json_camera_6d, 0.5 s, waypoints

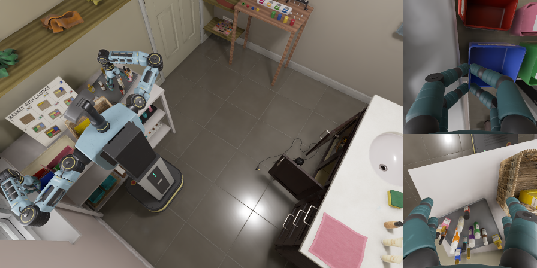R -567 -355 1511, 7 48 87, -74 62 -28, 112, tips 19 -66 131, 19 66 131, -19 66 131, -19 -66 131. L -1008 322 1342, 3 45 89, 62 -71 33, 0, tips 19 6 129, 19 -7 130, -19 -7 129, -19 6 130. Base. Camera 2210, -3 -44 -90
{"right": {"position": [-0.567, -0.355, 1.511], "rotation": [0.674, 0.620, -0.402, -0.735, 0.617, -0.281], "gripper": 0.112, "thumb": [0.019, -0.066, 0.131], "index": [0.019, 0.066, 0.131], "middle": [-0.019, 0.066, 0.131], "ring": [-0.019, -0.066, 0.131]}, "left": {"position": [-1.008, 0.322, 1.342], "rotation": [-0.781, -0.546, 0.302, 0.623, -0.709, 0.331], "gripper": 0.000, "thumb": [0.019, 0.006, 0.129], "index": [0.019, -0.007, 0.130], "middle": [-0.019, -0.007, 0.129], "ring": [-0.019, 0.006, 0.130]}, "base": [0.000, 0.000, 0.000]}

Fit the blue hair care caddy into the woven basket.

{"right": {"position": [-0.567, -0.355, 1.511], "rotation": [0.674, 0.620, -0.402, -0.735, 0.616, -0.282], "gripper": 0.112, "thumb": [0.019, -0.066, 0.131], "index": [0.019, 0.066, 0.131], "middle": [-0.019, 0.066, 0.131], "ring": [-0.019, -0.066, 0.131]}, "left": {"position": [-1.002, 0.301, 1.319], "rotation": [-0.781, -0.546, 0.302, 0.623, -0.710, 0.329], "gripper": 0.000, "thumb": [0.019, -0.014, 0.117], "index": [0.019, 0.026, 0.107], "middle": [-0.019, 0.022, 0.109], "ring": [-0.019, -0.025, 0.107]}, "base": [0.000, 0.000, 0.000]}
